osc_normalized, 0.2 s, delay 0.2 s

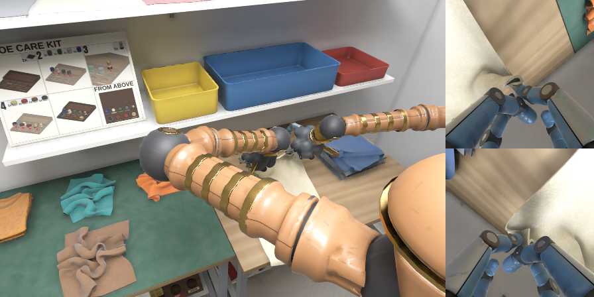R 785 -101 155, 60 0 -80, 1 100 0, 2, tips 0 -7 176, -21 0 142, -1 14 177, -72 0 179. L 788 99 155, 60 -1 -80, 1 100 0, 1, tips 0 6 176, -21 0 142, 0 -14 177, -72 0 179. Base. Camera 25 507 920, 72 -27 -64, -35 -94 1

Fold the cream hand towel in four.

[0.088, -0.008, -0.043, 0.000, 0.000, 0.000, 1.00, 0.000, 0.000, 0.000, 0.000, 0.000, 0.000, 0.000, 0.000, 0.000, 0.000, 0.000, 0.000, 0.082, 0.001, -0.046, -0.008, -0.014, -0.004, 1.00, 0.000, 0.000, 0.000, 0.000, 0.000, 0.000, 0.000, 0.000, 0.000, 0.000, 0.000, 0.000, 0.000, 0.000, 0.000]
